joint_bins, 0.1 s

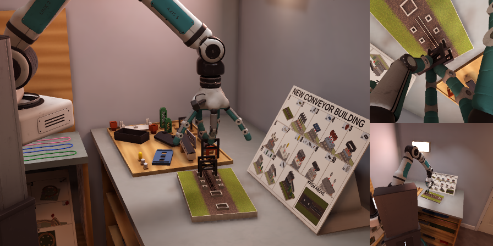R joints 54 31 104 -3 46 -93, 366 -429 153, -3 -1 -100, 75 66 -3, 5, tips 0 -10 147, 102 -33 138, 7 9 147, -7 8 147, -102 -33 138. Torso joints 763. Base. Camera -912 -1141 661, 81 50 -30, 52 -85 -2

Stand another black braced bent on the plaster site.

129 133 128 128 123 128 0 128 128 128 128 128 128 128 128 128 128 128 128 128 128 128 128 128 128 128
